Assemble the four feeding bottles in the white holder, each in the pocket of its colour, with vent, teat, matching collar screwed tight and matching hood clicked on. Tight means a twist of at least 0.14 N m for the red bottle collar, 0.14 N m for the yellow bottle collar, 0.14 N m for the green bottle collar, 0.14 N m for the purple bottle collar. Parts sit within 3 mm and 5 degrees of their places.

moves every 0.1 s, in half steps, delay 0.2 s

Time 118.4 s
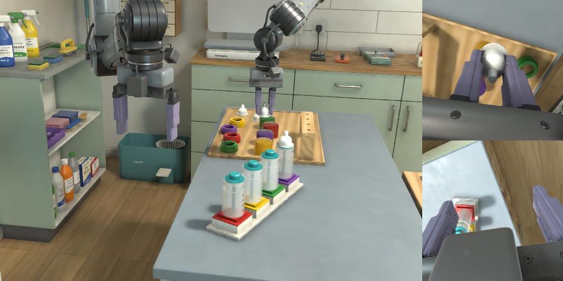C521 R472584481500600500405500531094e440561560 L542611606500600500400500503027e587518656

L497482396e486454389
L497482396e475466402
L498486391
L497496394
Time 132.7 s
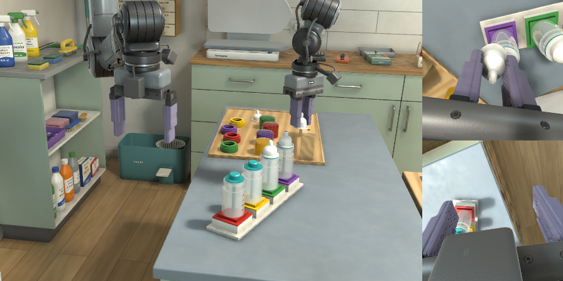C521 R468584477500600500405500531094e436561555 L559605564500600501417500445027e580508627

B496444499
B496442500
B496444500
B496450500
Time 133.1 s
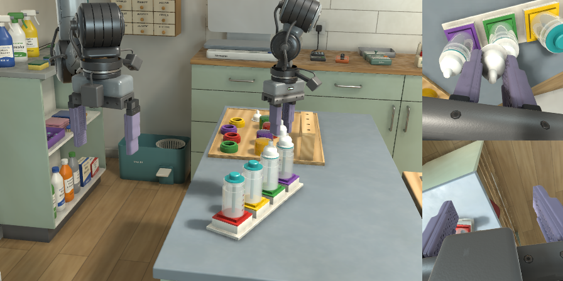C521 R451584459500600500405500531094e420561538 L542605545500600500416500445027e564508609

B496458500
B497470500
B499484500
hold
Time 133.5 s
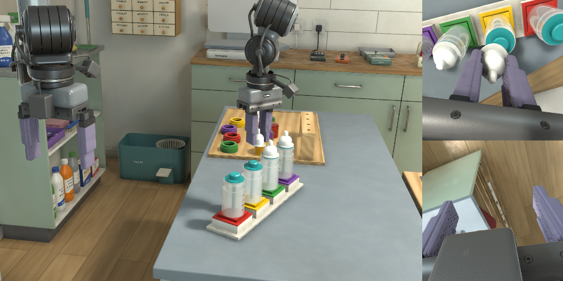C521 R437584444500600500405500531094e406561524 L528605531500600500416500445027e550508595

hold
hold
hold
hold
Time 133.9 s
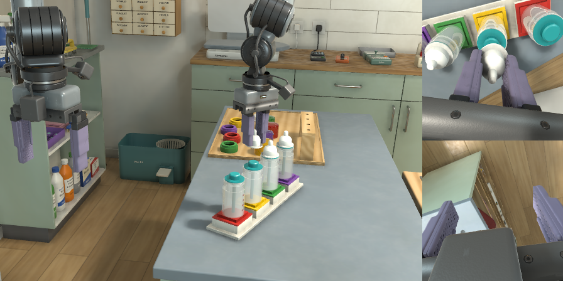C521 R437584444500600500405500531094e406561523 L528605531500600501416500445027e550508594

hold
L500524502
L502546504
L500548502
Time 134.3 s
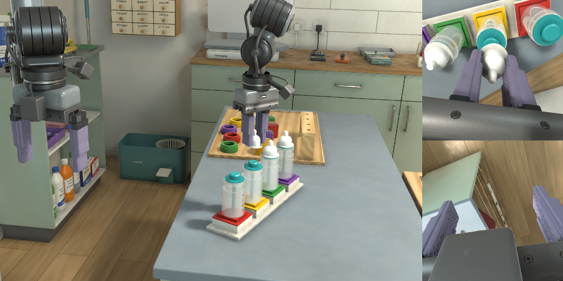C521 R437584444500600500405500531094e406561523 L528607531500600501416500445027e549509594

L500540500
L500524500
L500510500
L500504500
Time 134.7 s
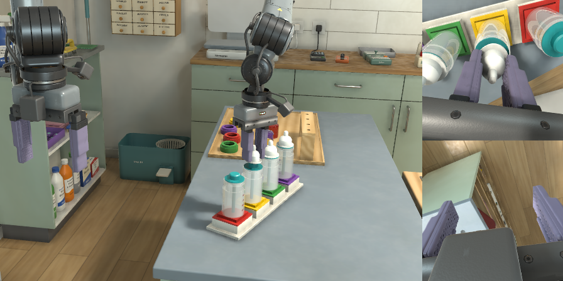C521 R437584444500600500405500531094e406561523 L528616531500600501416500445027e547513593

hold
L498506502
L500508500
L500510500
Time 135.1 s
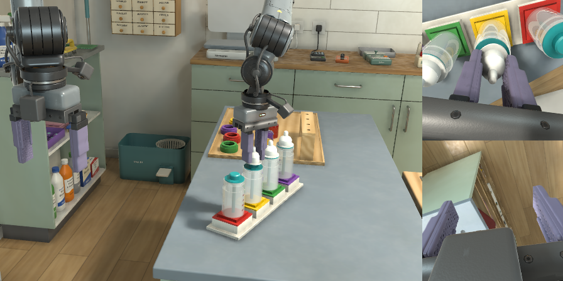C521 R437584444500600500405500531094e406561523 L528616531500600500416500445027e547513593

L500510502
L498514502498500500497
L498516500
hold
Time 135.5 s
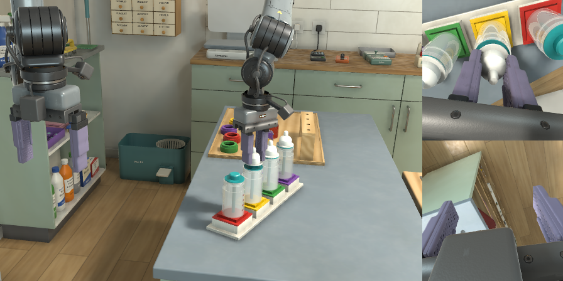C521 R437584444500600500405500531094e406561523 L528617531500600500416500445029e547514593

hold
hold
hold
hold
